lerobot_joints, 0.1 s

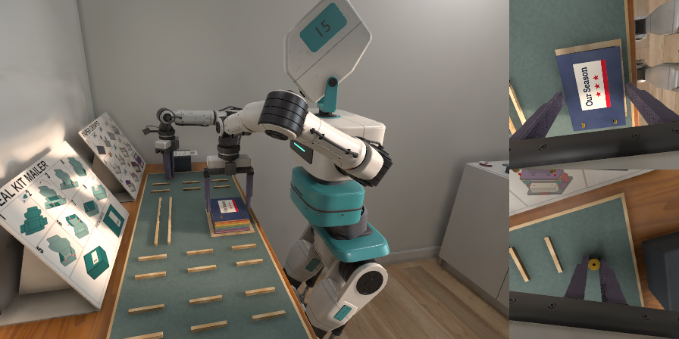R joints 89 40 -82 57 -94 95 -141, 591 -362 24, 0 0 -100, -38 -92 0, 21. L joints 120 17 -111 106 -65 72 170, 388 35 62, 0 0 -100, -100 -2 0, 118. Torso joints 306. Base. Camera 503 885 505, -21 -91 -35, -98 21 3
{"right_j1.pos": 88.8, "right_j2.pos": 40.3, "right_j3.pos": -82.4, "right_j4.pos": 56.9, "right_j5.pos": -94.4, "right_j6.pos": 95.3, "right_j7.pos": -141.2, "right_grip.pos": 16, "left_j1.pos": 119.7, "left_j2.pos": 17.2, "left_j3.pos": -111.3, "left_j4.pos": 105.8, "left_j5.pos": -64.8, "left_j6.pos": 72.4, "left_j7.pos": 170.2, "left_grip.pos": 92, "t1.pos": 305.7, "forward.pos": 0.0, "left.pos": 0.0, "turn_left.pos": 0.0}

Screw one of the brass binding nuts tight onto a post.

{"right_j1.pos": 89.1, "right_j2.pos": 40.3, "right_j3.pos": -82.4, "right_j4.pos": 57.0, "right_j5.pos": -94.4, "right_j6.pos": 95.6, "right_j7.pos": -141.1, "right_grip.pos": 10, "left_j1.pos": 119.9, "left_j2.pos": 17.4, "left_j3.pos": -111.1, "left_j4.pos": 105.8, "left_j5.pos": -64.6, "left_j6.pos": 72.6, "left_j7.pos": 170.1, "left_grip.pos": 96, "t1.pos": 305.8, "forward.pos": 0.0, "left.pos": 0.0, "turn_left.pos": 0.0}
